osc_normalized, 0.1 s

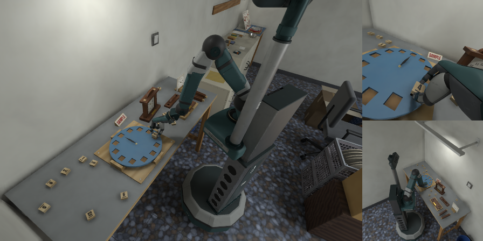R 313 398 67, -18 37 -91, 91 42 0, 14, tips 15 25 124, 16 65 125, 7 44 63. Base. Camera -317 734 847, 56 -47 -68, -57 -81 9

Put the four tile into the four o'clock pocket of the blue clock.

[0.002, -0.003, -0.019, 0.000, 0.000, 0.000, 0.99, 0.000, 0.000, 0.000, 0.000, 0.000, 0.000, 0.000, 0.000, 0.000, 0.000, 0.000, 0.000]
